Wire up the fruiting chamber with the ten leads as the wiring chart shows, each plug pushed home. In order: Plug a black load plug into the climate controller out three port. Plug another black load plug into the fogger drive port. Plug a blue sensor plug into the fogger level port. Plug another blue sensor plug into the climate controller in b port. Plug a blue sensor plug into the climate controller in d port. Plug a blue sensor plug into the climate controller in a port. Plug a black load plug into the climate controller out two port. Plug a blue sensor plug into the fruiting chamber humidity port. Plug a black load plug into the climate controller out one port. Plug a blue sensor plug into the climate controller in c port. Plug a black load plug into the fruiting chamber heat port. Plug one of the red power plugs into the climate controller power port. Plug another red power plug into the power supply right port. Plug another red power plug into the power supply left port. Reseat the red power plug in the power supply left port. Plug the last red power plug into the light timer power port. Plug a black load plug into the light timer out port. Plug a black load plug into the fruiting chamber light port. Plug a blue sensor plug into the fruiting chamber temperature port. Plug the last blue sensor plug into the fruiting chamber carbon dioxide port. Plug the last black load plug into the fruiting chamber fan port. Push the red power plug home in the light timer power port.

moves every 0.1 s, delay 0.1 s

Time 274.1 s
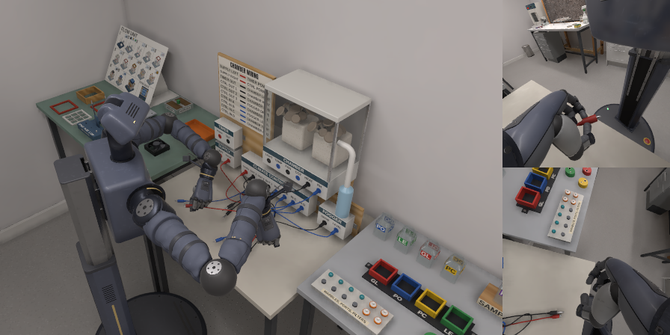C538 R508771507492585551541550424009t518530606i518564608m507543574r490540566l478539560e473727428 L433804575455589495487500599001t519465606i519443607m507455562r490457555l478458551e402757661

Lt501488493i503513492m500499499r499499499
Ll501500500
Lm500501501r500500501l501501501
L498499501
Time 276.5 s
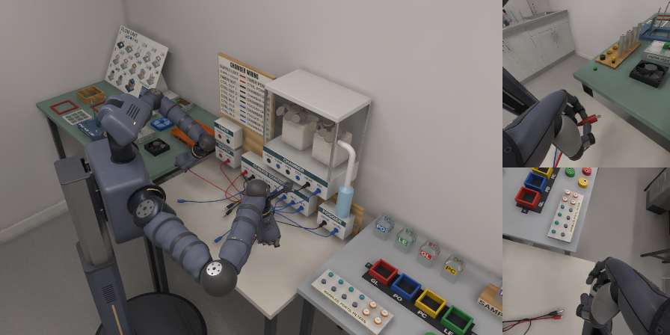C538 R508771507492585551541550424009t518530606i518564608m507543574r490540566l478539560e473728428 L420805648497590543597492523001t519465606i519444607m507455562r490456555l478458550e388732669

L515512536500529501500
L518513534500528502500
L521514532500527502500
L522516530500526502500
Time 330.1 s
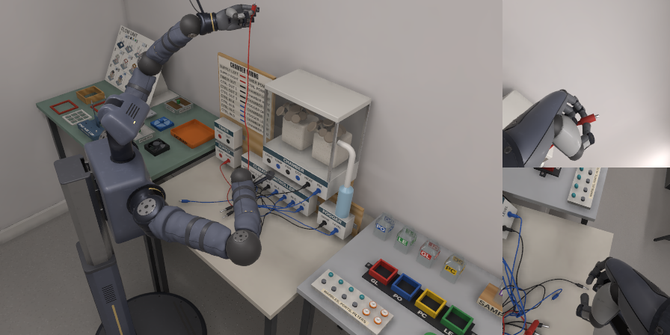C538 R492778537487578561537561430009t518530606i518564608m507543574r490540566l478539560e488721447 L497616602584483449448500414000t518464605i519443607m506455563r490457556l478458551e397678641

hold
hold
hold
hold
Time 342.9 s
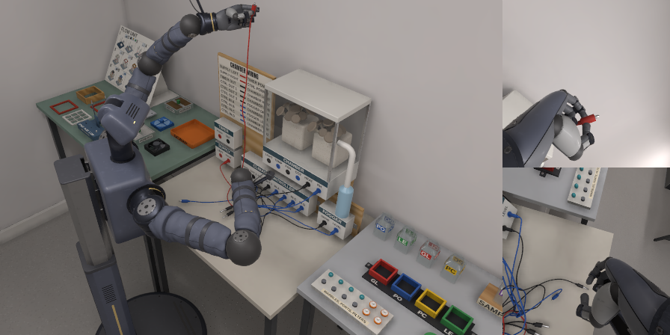C538 R492778537487578561537561430009t518530606i518564608m507543574r490540566l478539560e488721447 L497616602584483449448500414000t518464605i519443607m506455563r490457556l478458551e397678641

hold
hold
hold
hold
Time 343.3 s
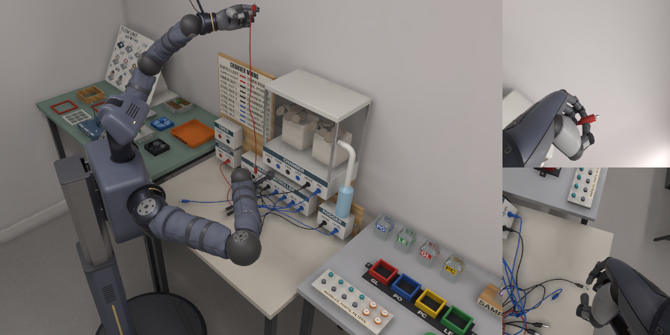C538 R492778537487578561537561430009t518530606i518564608m507543574r490540566l478539560e488721447 L497616602584483449448500414000t518464605i519443607m506455563r490457556l478458551e397678641

hold
hold
hold
hold
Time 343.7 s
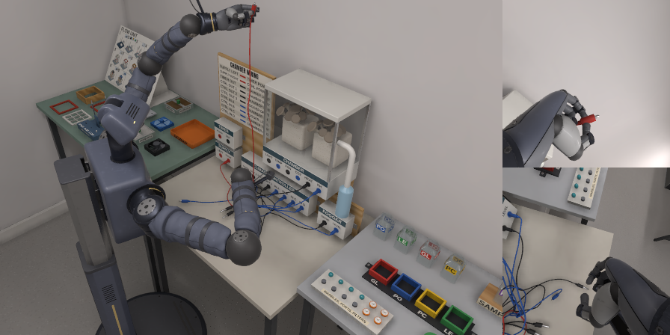C538 R492778537487578561537561430009t518530606i518564608m507543574r490540566l478539560e488721447 L497616602584483449448500414000t518464605i519443607m506455563r490457556l478458551e397678641

hold
hold
hold
hold
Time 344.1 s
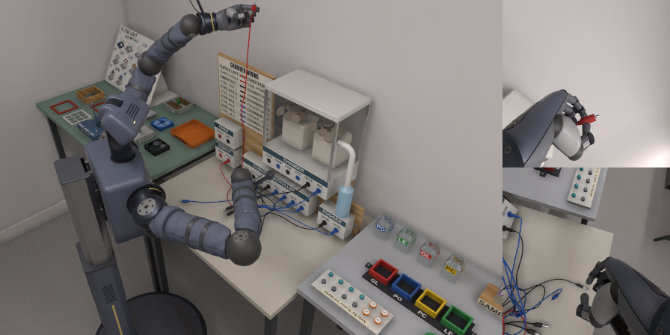C538 R492778537487578561537561430009t518530606i518564608m507543574r490540566l478539560e488721447 L497616602584483449448500414000t518464605i519443607m506455563r490457556l478458551e397678641

hold
hold
hold
hold
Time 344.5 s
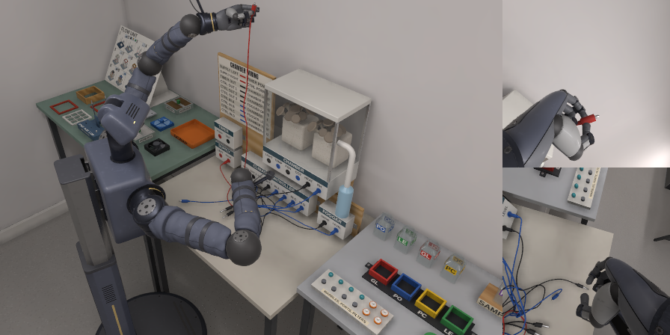C538 R492778537487578561537561430009t518530606i518564608m507543574r490540566l478539560e488721447 L497616602584483449448500414000t518464605i519443607m506455563r490457556l478458551e397678641

hold
hold
hold
hold
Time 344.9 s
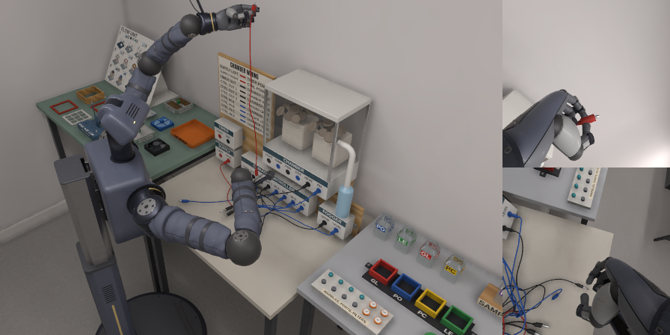C538 R492778537487578561537561430009t518530606i518564608m507543574r490540566l478539560e488721447 L497616602584483449448500414000t518464605i519443607m506455563r490457556l478458551e397678641

hold
hold
hold
hold
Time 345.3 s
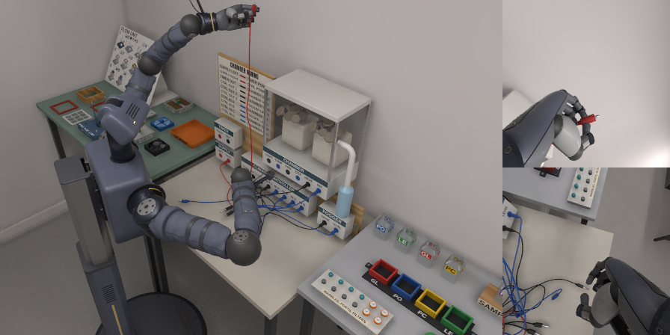C538 R492778537487578561537561430009t518530606i518564608m507543574r490540566l478539560e488721447 L497616602584483449448500414000t518464605i519443607m506455563r490457556l478458551e397678641

hold
hold
Lt504476485i506525480
hold
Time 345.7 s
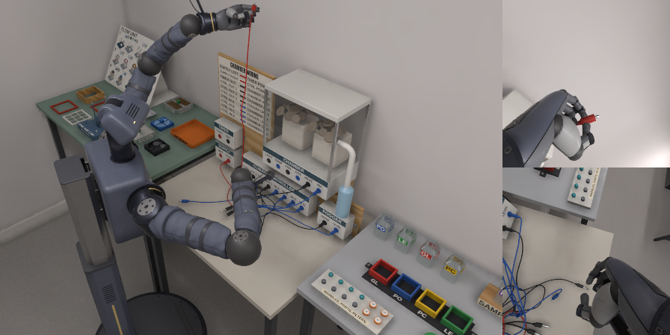C538 R492778537487578561537561430009t518530606i518564608m507543574r490540566l478539560e488721447 L497616602584483449448500414000t518464605i519443607m506455563r490457556l478458551e397678641

hold
hold
hold
hold
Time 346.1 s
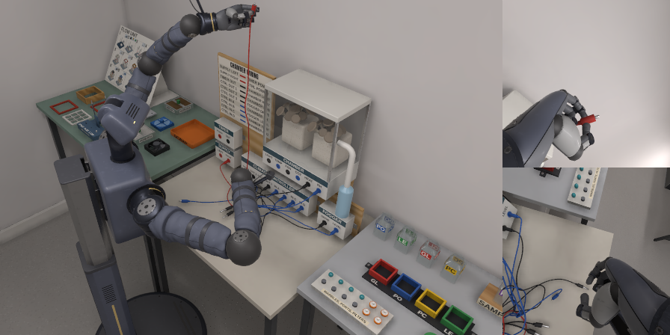C538 R492778537487578561537561430009t518530606i518564608m507543574r490540566l478539560e488721447 L497616602584483449448500414000t517464605i519443607m506455563r490457556l478458551e397678641

hold
hold
hold
hold
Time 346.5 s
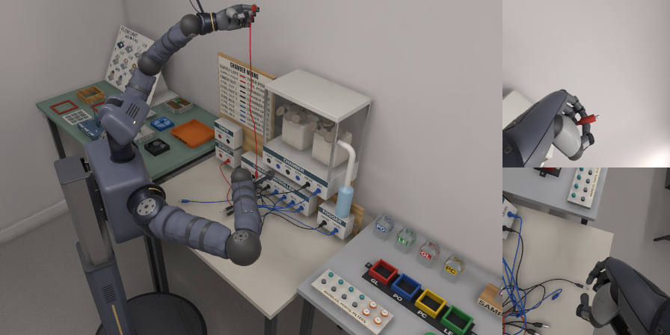C538 R492778537487578561537561430009t518530606i518564608m507543574r490540566l478539560e488721447 L497616602584483449448500414000t517464605i519443607m506455563r490457556l478458551e397678641

hold
hold
hold
hold
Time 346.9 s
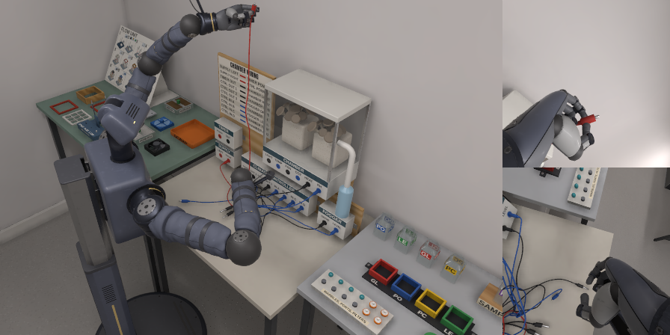C538 R492778537487578561537561430009t518530606i518564608m507543574r490540566l478539560e488721447 L497616602584483449448500414000t517464605i519443607m506455563r490457556l478458551e397678641

hold
hold
hold
hold
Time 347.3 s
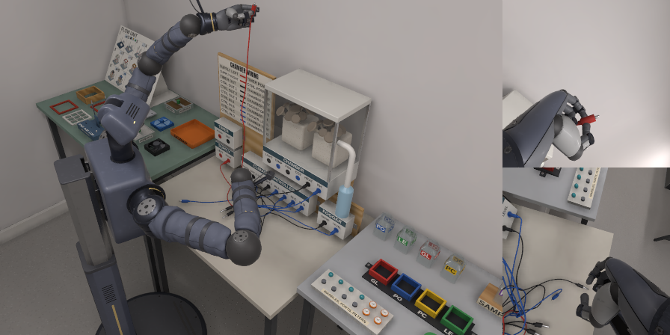C538 R492778537487578561537561430009t518530606i518564608m507543574r490540566l478539560e488721447 L497616602584483449448500414000t517464605i519443607m506455563r490457556l478458551e397678641

hold
hold
hold
hold
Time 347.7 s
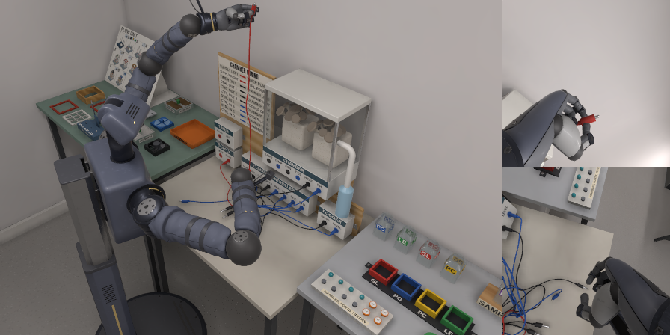C538 R492778537487578561537561430009t518530606i518564608m507543574r490540566l478539560e488721447 L497616602584483449448500414000t517464605i519443607m506455563r490457556l478458551e397678641

hold
hold
hold
hold
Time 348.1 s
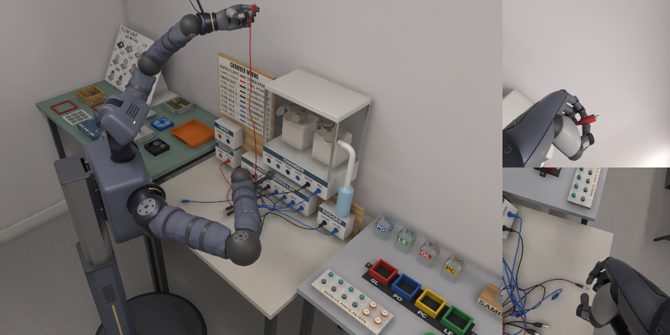C538 R492778537487578561537561430009t518530606i518564608m507543574r490540566l478539560e488721447 L497616602584483449448500414000t517464605i519443607m506455563r490457556l478458551e397678641

hold
hold
hold
hold
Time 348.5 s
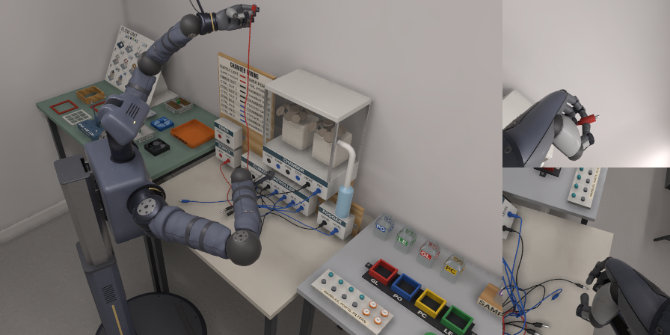C538 R492778537487578561537561430009t518530606i518564608m507543574r490540566l478539560e488721447 L497616602584483449448500414000t517464605i519443607m506455563r490457556l478458551e397678641

hold
hold
hold
hold
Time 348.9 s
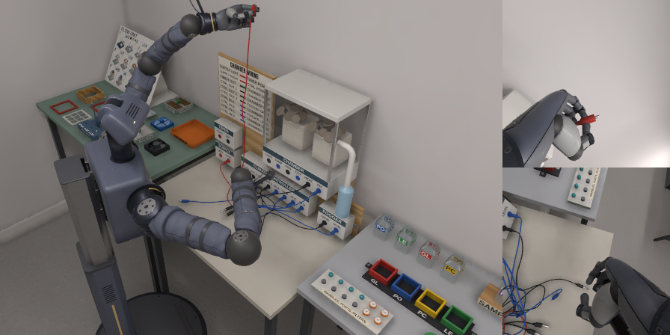C538 R492778537487578561537561430009t518530606i518564608m507543574r490540566l478539560e488721447 L497616602584483449448500414000t517464605i519443607m506455563r490457556l478458551e397678641

hold
hold
hold
hold
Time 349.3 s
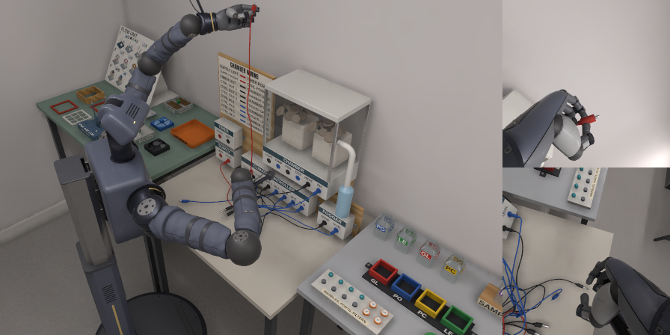C538 R492778537487578561537561430009t518530606i518564608m507543574r490540566l478539560e488721447 L497616602584483449448500414000t517464605i519443607m506455563r490457556l478458551e397678641

hold
hold
hold
hold
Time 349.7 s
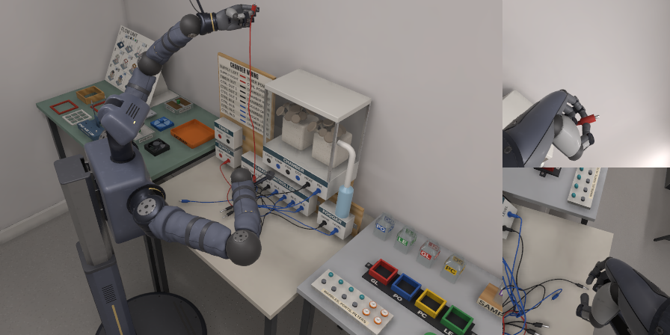C538 R492778537487578561537561430009t518530606i518564608m507543574r490540566l478539560e488721447 L497616602584483449448500414000t517464605i519443607m506455563r490457556l478458551e397678641

hold
hold
hold
hold
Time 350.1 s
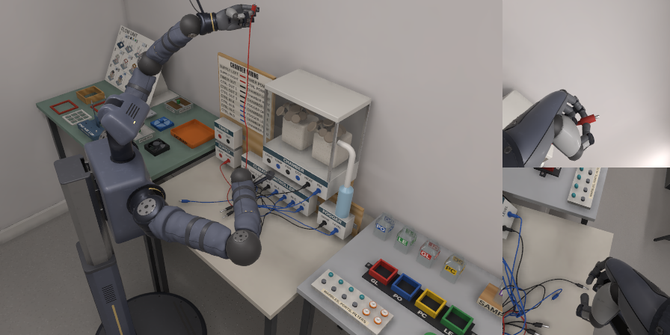C538 R492778537487578561537561430009t518530606i518564608m507543574r490540566l478539560e488721447 L497616602584483449448500414000t517464605i519443607m506455563r490457556l478458551e397678641

hold
hold
hold
hold
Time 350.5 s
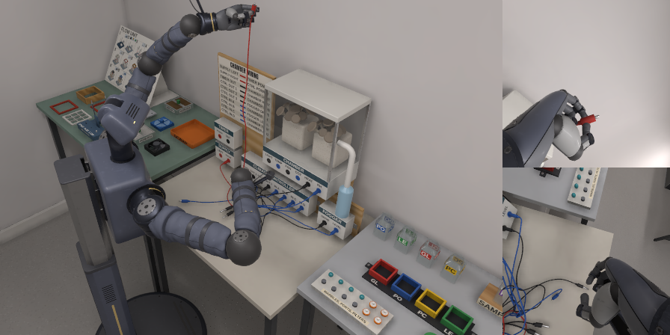C538 R492778537487578561537561430009t518530606i518564608m507543574r490540566l478539560e488721447 L497616602584483449448500414000t517464605i519443607m506455563r490457556l478458551e397678641

hold
hold
hold
hold
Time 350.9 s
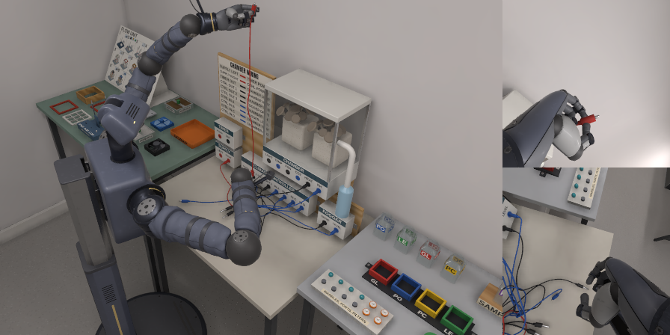C538 R492778537487578561537561430009t518530606i518564608m507543574r490540566l478539560e488721447 L497616602584483449448500414000t517464605i519443607m506455563r490457556l478458551e397678641

hold
hold
hold
hold
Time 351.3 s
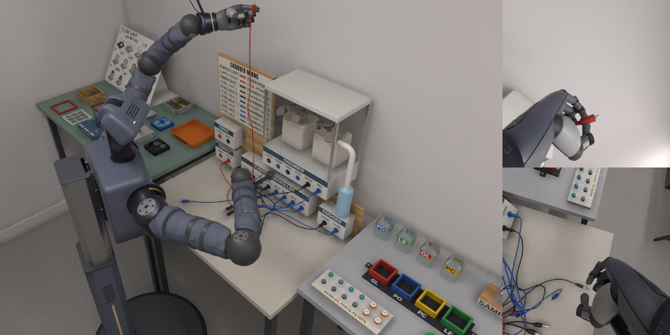C538 R492778537487578561537561430009t518530606i518564608m507543574r490540566l478539560e488721447 L497616602584483449448500414000t517464605i519443607m506455563r490457556l478458551e397678641

hold
hold
hold
hold
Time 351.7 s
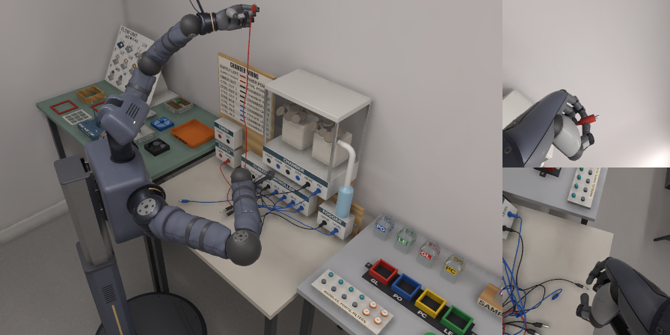C538 R492778537487578561537561430009t518530606i518564608m507543574r490540566l478539560e488721447 L497616602584483449448500414000t517464605i519443607m506455563r490457556l478458551e397678641

hold
hold
hold
hold
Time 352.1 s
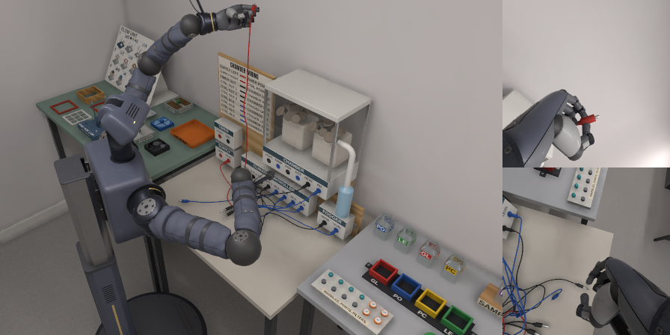C538 R492778537487578561537561430009t518530606i518564608m507543574r490540566l478539560e488721447 L497616602584483449448500414000t517464605i519443607m506455563r490457556l478458551e397678641

hold
hold
hold
hold
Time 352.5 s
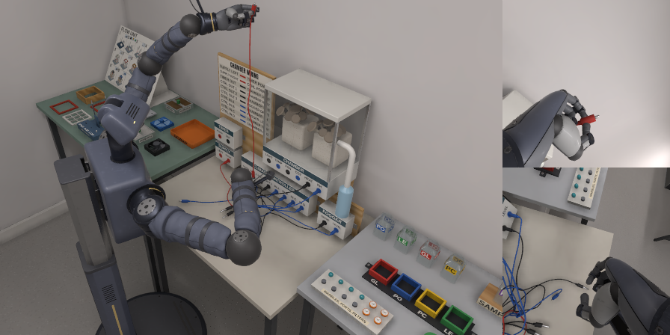C538 R492778537487578561537561430009t518530606i518564608m507543574r490540566l478539560e488721447 L497616602584483449448500414000t517464605i519443607m506455563r490457556l478458551e397678641

hold
hold
hold
hold
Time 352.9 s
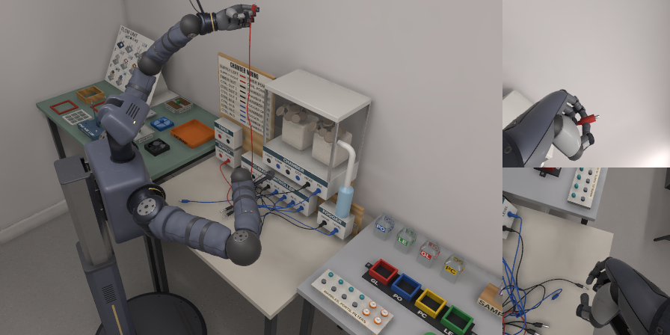C538 R492778537487578561537561430009t518530606i518564608m507543574r490540566l478539560e488721447 L497616602584483449448500414000t517464605i519443607m506455563r490457556l478458551e397678641

hold
hold
hold
hold
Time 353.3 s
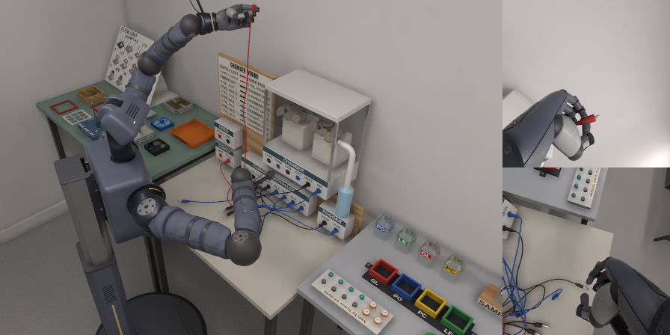C538 R492778537487578561537561430009t518530606i518564608m507543574r490540566l478539560e488721447 L497616602584483449448500414000t517464605i519443607m506455563r490457556l478458551e397678641

hold
hold
hold
hold
